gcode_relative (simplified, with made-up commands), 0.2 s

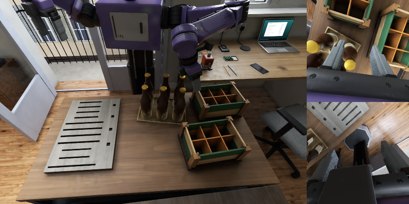R 401 -240 412, 0 0 -100, -34 -94 0, 94. L 459 329 248, -5 34 -94, 94 32 7, 54. Base. Camera 948 204 669, -66 -6 -75, -9 100 0

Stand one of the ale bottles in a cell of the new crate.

T2 G91 G1 X3.5 Y-19.7 Z-2.0 A0.6 B2.6 C-6.8 S54.0
